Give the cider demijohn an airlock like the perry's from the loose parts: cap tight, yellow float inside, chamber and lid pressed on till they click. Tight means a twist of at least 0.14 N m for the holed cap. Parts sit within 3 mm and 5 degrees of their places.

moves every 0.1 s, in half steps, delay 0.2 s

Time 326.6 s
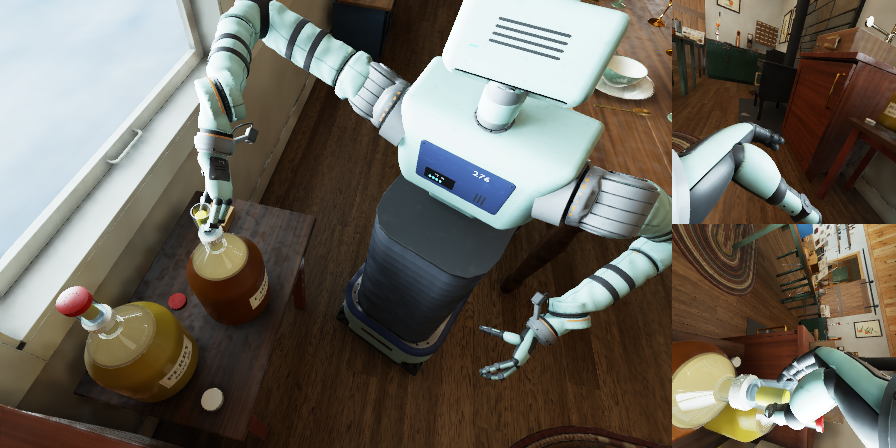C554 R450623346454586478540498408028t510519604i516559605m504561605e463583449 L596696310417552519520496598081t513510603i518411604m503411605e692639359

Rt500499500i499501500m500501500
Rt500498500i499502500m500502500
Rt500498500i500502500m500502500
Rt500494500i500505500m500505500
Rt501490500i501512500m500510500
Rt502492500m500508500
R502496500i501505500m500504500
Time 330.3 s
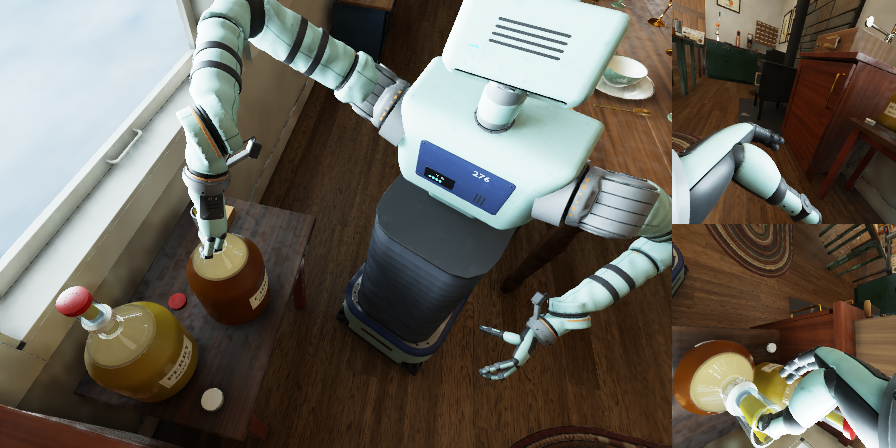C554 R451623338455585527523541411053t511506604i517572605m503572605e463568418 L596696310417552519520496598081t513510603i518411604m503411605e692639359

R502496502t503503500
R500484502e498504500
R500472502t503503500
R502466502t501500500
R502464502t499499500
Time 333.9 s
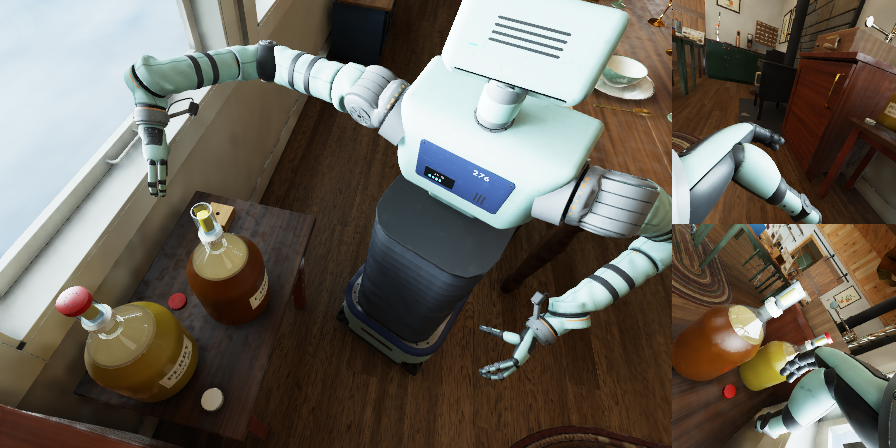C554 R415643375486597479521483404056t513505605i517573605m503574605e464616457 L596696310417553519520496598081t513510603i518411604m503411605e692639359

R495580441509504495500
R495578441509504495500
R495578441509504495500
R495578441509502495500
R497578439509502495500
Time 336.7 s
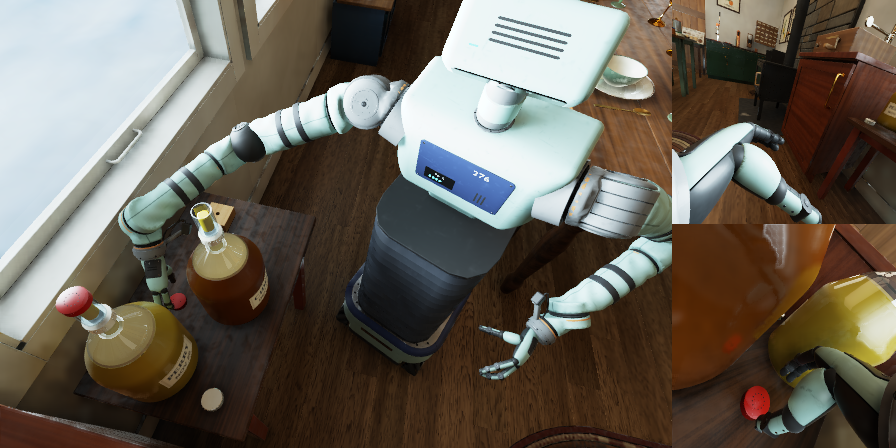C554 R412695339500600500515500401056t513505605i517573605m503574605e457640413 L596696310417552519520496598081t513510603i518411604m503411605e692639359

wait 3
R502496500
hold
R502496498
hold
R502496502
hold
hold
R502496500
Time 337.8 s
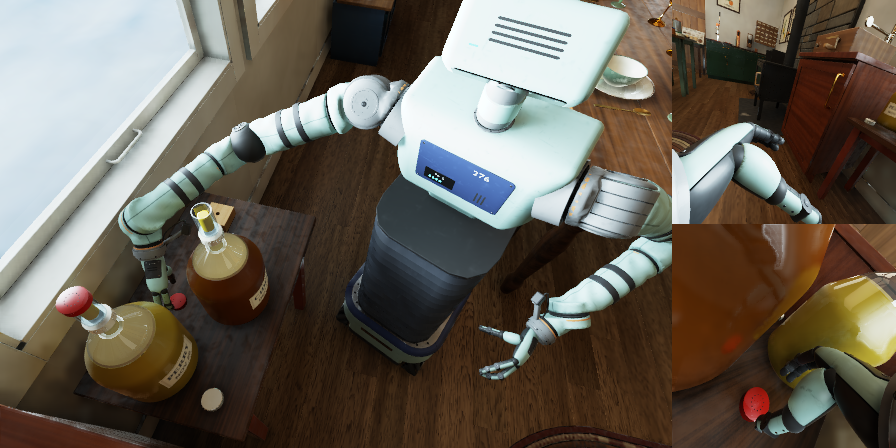C554 R412695339500600500515500401056t513505605i517573605m503574605e457640413 L596696310417552519520496598081t513510603i518411604m503411605e692639359

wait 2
R502516500
R502534500
R502536500502500500500
R502532502
R502528502
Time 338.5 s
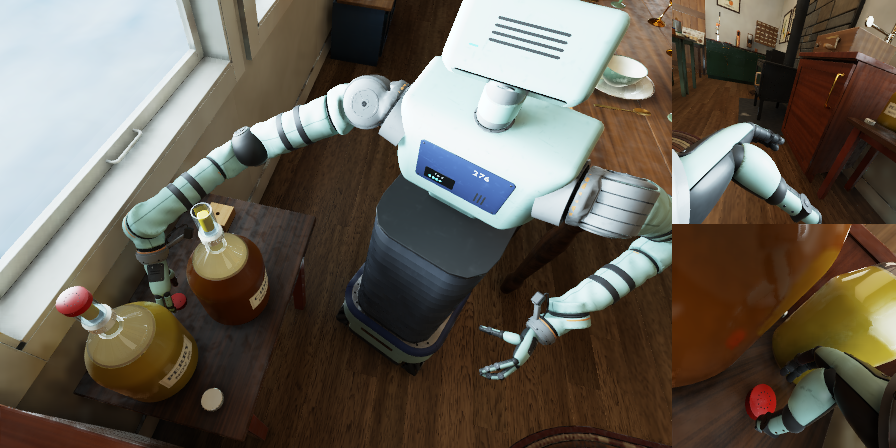C554 R412701339500600500515500401056t513505605i517573605m503574605e458642410 L596696310417552519520496598081t513510603i518411604m503411605e692639359

R504522500
R502512502
hold
R502496500
hold
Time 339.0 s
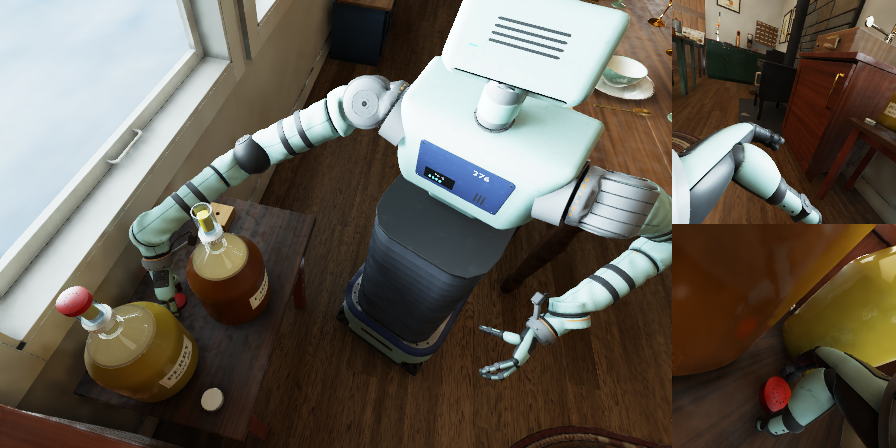C554 R412707339500600500515500401056t513505605i517573605m503574605e459644408 L596696310417552519520496598081t513510603i518411604m503411605e692639359

hold
hold
hold
R500496500
R500494500
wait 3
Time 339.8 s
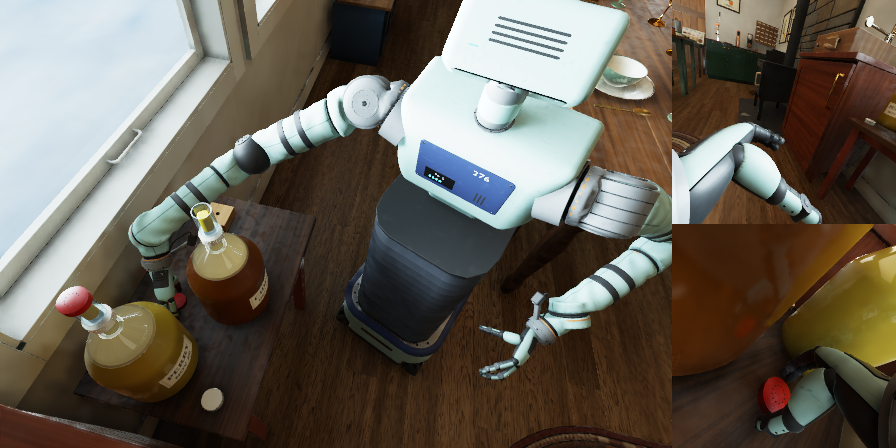C554 R412706339500600501515501401056t513505605i517573605m503574605e459644408 L596696310417552519520496598081t513510603i518411604m503411605e692639359

Rt500505500i500495500m500494500
Rt500511500i500489500m500489500
R502496502t500512500i500488500m500488500
Rt500511500i500488500m500488500
Rt500504499i500497499m500499499
Rt501517496i500490497m500497498
Rt502530491i500483495m500494497
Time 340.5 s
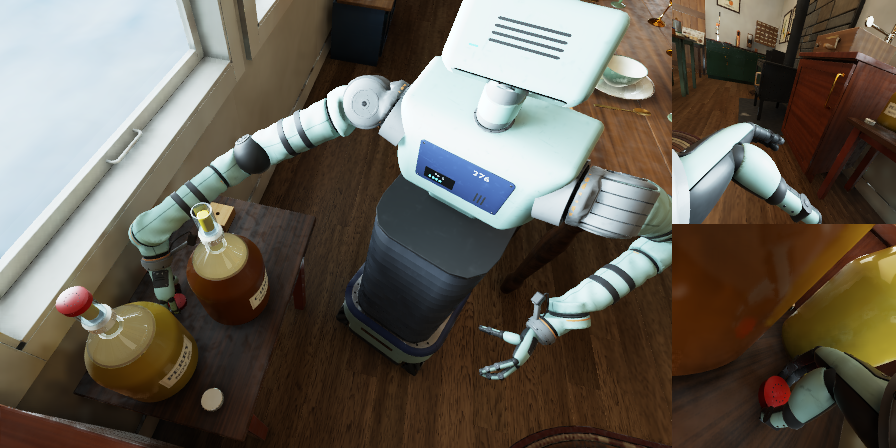C554 R412706339500600500515500401037t513513605i517563606m503563606e459644408 L596696310417552519520496598081t513510603i518411604m503411605e692639359

Rt503532489i500480494m500491497
R502486500t503532489i499477494m501487497
R502468500
R499450510
R495438528
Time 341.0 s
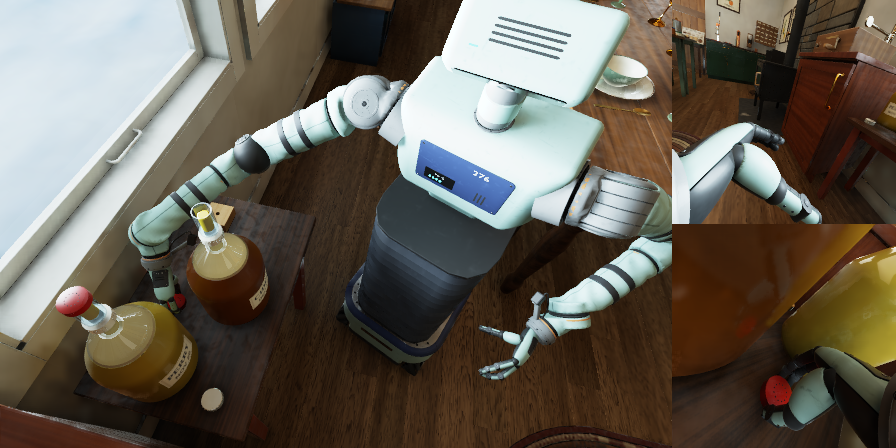C554 R412704339500600501515501401035t513516604i518563605m503564605e458643409 L596696310417552519520496598081t513510603i518411604m503411605e692639359

R491440547
R486448567
R483454577
R483454579t503531490i499479494m500489497
R483456575
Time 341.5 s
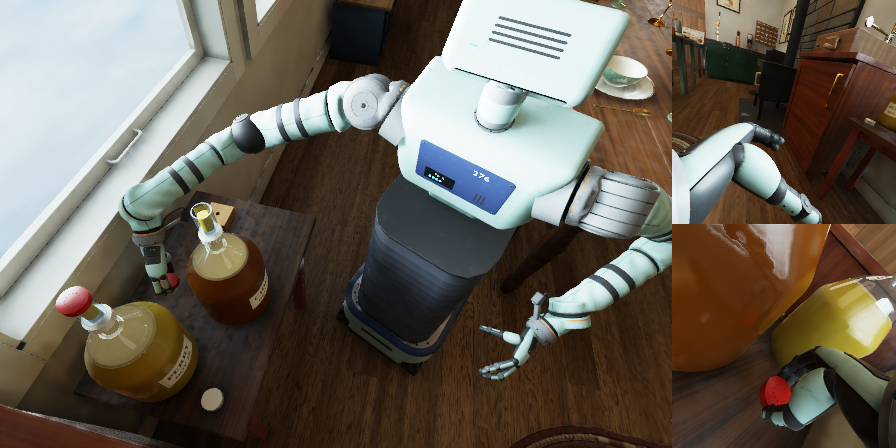C554 R409690351499600500515501401035t513516604i518563605m504563605e456636424 L596696310417552519520496598081t513510603i518411604m503411605e692639359

R486460567
R490466553t504530490i499480494
R493474540
R495482524e499482512
hold
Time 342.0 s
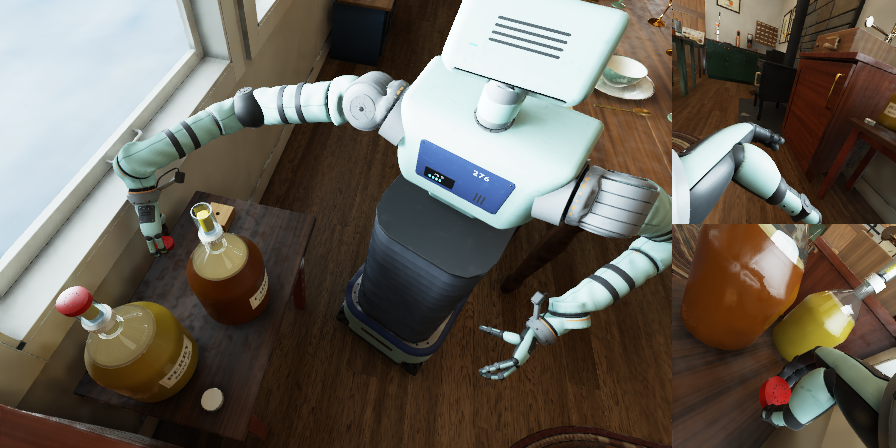C554 R405680369500600500515500401035t513516604i517563605m503563605e456629435 L596696310417552519520496598081t513510603i518411604m503411605e692639359

R502496502
hold
hold
Rt501530491
R502494500
R502486500e502498498 L502490500e500496500
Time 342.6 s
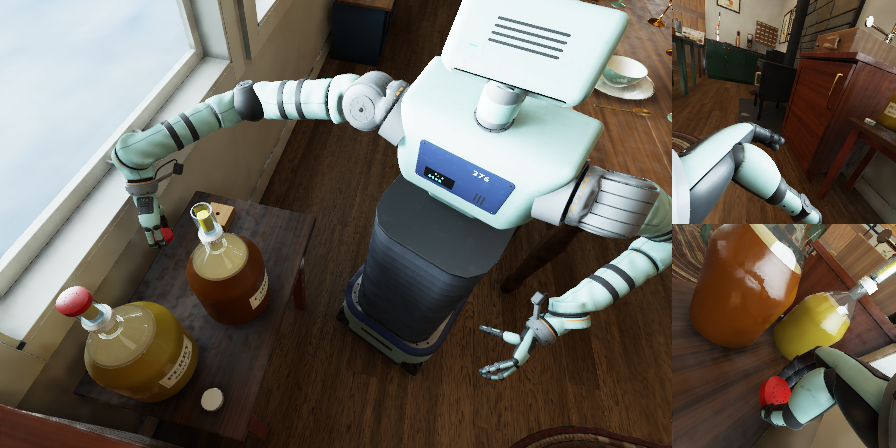C554 R404679371500600500515500401035t514515605i517563605m503563605e456628436 L596696310417552519520496598081t513510603i518411604m503411605e692639359

R502474500498500500500e505490494 L502478500e502488502
R504462502e507478493 L502466500498500502500e501480506
R504452502500500502500e509470491 L502456500e501476508
R502446500e507464489 L502450500e503472510
R502448500e505464489 L502452500e501472510
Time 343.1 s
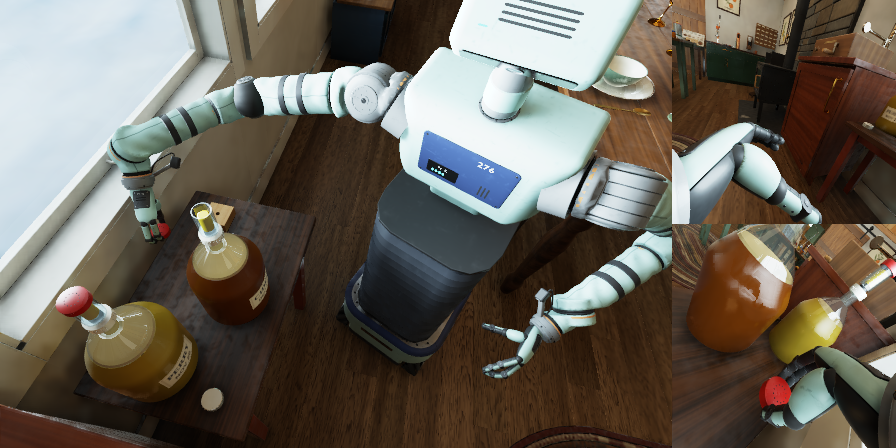C554 R404671371500600499515499401035t513515605i517562605m503563605e457623436 L596688309417552518520498598081t513510603i518411604m503411605e692634360

R502458500e507466489 L502458500e501474508
R502460500e507466489 L500460500e501474506
R502460500e508464487 L502462500e500474504
R502460500e508462487 L502462500e502472504
R502458500e508462487 L502460502e502472504
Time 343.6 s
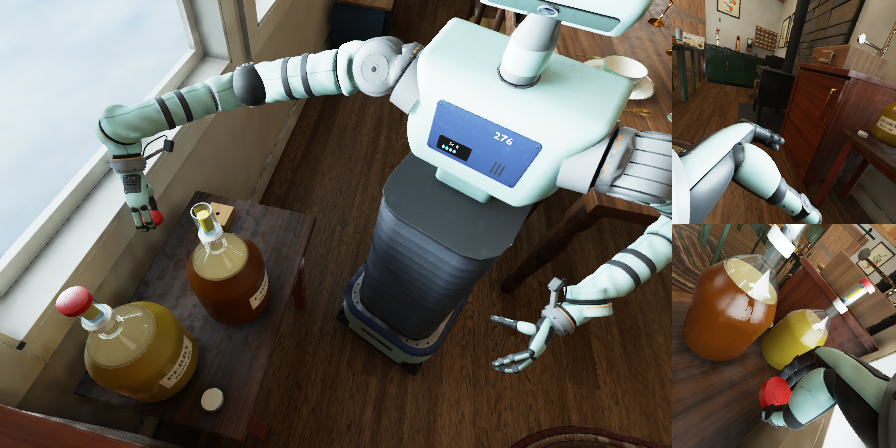C554 R404659371500600499515500401035t513515605i517562605m503563605e459613433 L596676309417552518520497598081t513510603i518411604m503411605e693626363

R502460500e508462487 L502462500e500472504
R502458500e508460487 L502458500e499470506
R502456500e508458487 L502458500e502470504
R502460500e508460487 L502462500e500470502
R502462502e508460485 L502460500e500470502
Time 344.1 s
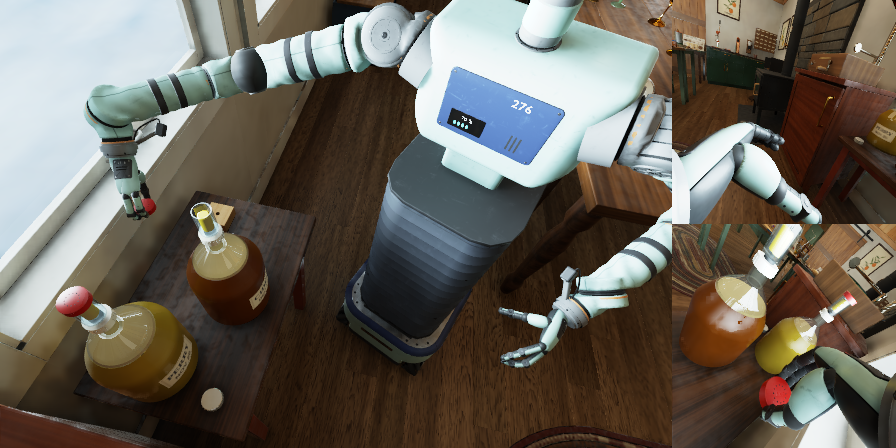C554 R404648371500600499515499401035t513515605i517562605m503563605e461601429 L596665310417552518520497598081t513510603i518411604m503411605e693618364

R502460500e508458485 L502460500e500468504
R502458500e506456485 L504460502e502466504
R502462500e506458481 L504462502502500498500e500466502
R502472500502500500500e507460477 L502472500e498468498
R504484500e506476483 L502484500e498480496
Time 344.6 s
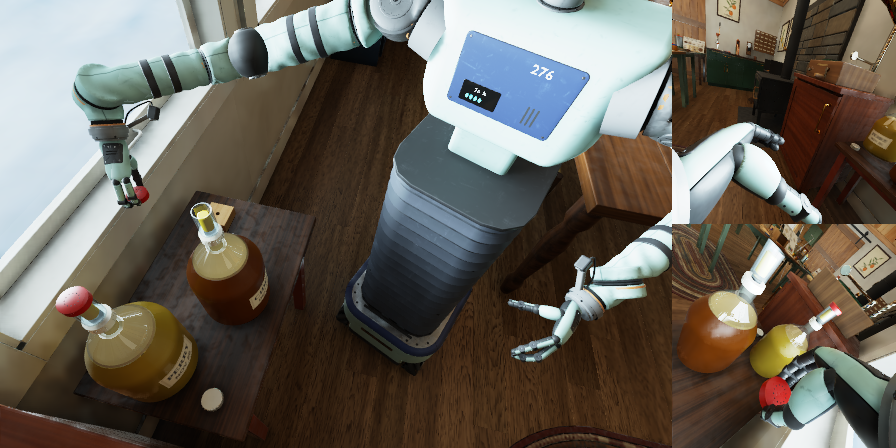C554 R404638371500600499515500401035t513515605i517562605m503563605e463590425 L596655310417552519520497598081t513510603i518411604m503411605e694608365

R502494500e503494492
Re498502500
hold
hold
hold
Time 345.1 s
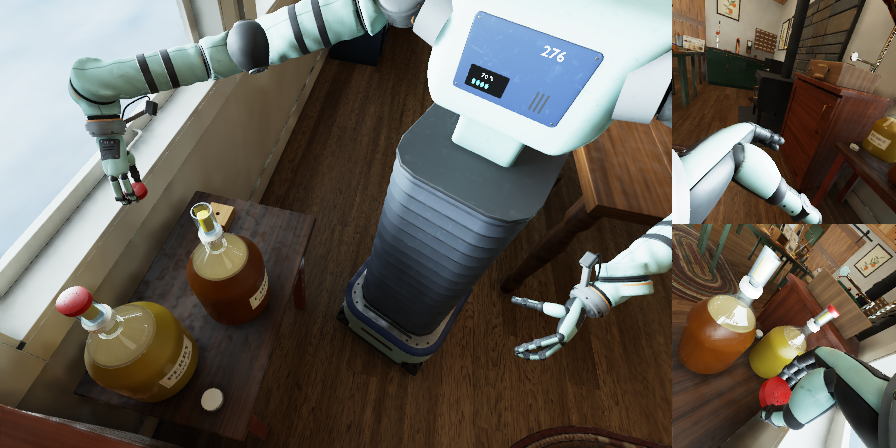C554 R404637371500600500515501401035t513515605i517562605m503563605e464587422 L596653310417553519520496598081t513510603i518411604m503411605e693606364

R515476492
R528458481
R541446475
R552436470
R558428466498502498500
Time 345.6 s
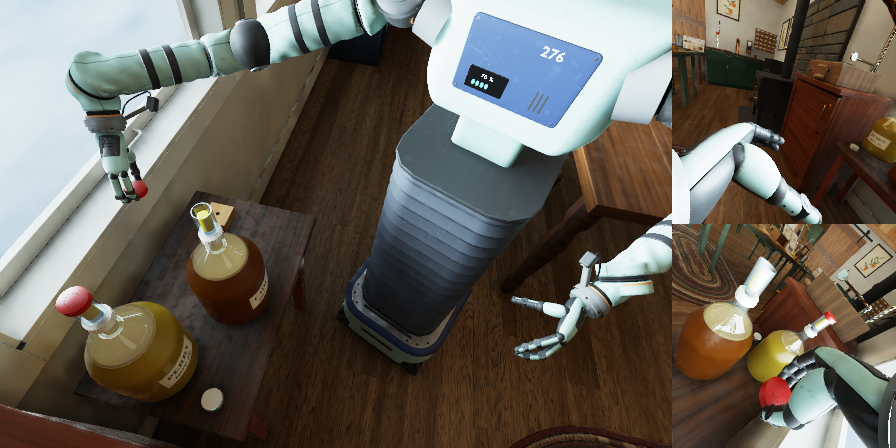C554 R409630367499600501515501401035t513515605i517562605m503563605e464588428 L596653310417553519520496598081t513510603i518411604m503411605e693606364

R563428463
R567432461
R571440460
R575450458
R579460459500498498500
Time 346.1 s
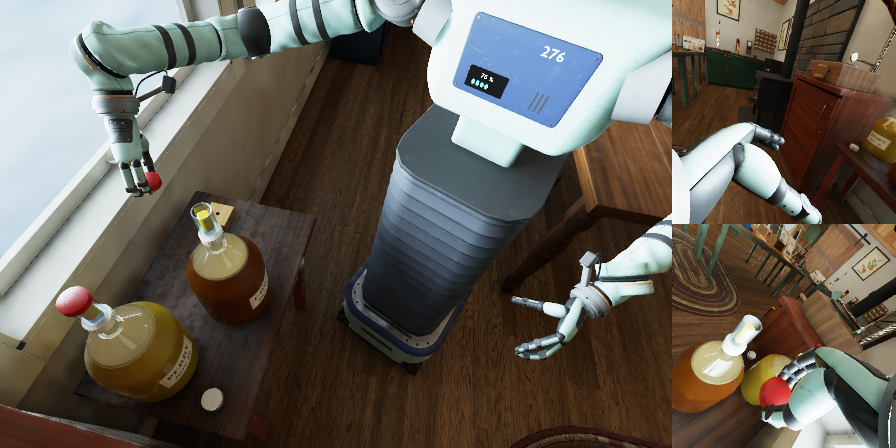C554 R427612357499600500514501401035t513515605i517562605m503563605e464585435 L596653310417553519520496598081t513510603i518411604m503411605e693606364

R579480461
R573498464
R558504472
R539504480
R519500490e505512494
